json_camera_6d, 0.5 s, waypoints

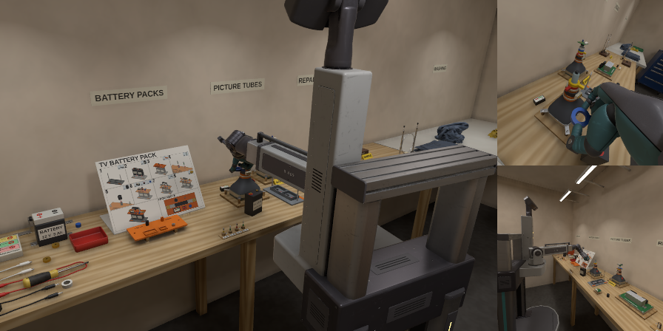R -50 23 1674, -31 77 55, 65 -25 72, 11, tips 17 26 104, 17 72 105, 7 33 70, -8 29 64, -17 30 57. Base. Camera 1603, 2 -93 -35
{"arm": {"position": [-0.050, 0.023, 1.674], "rotation": [-0.692, -0.581, 0.428, 0.652, -0.248, 0.716], "gripper": 0.011, "thumb": [0.017, 0.026, 0.104], "index": [0.017, 0.072, 0.105], "middle": [0.007, 0.033, 0.070], "ring": [-0.008, 0.029, 0.064], "little": [-0.017, 0.030, 0.057]}, "base": [0.000, 0.000, 0.000]}

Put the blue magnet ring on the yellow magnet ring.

{"arm": {"position": [-0.021, -0.047, 1.701], "rotation": [-0.869, -0.477, 0.132, 0.319, -0.336, 0.886], "gripper": 0.000, "thumb": [0.017, 0.032, 0.102], "index": [0.018, 0.066, 0.103], "middle": [0.007, 0.033, 0.071], "ring": [-0.008, 0.029, 0.063], "little": [-0.016, 0.031, 0.058]}, "base": [0.000, 0.000, 0.000]}
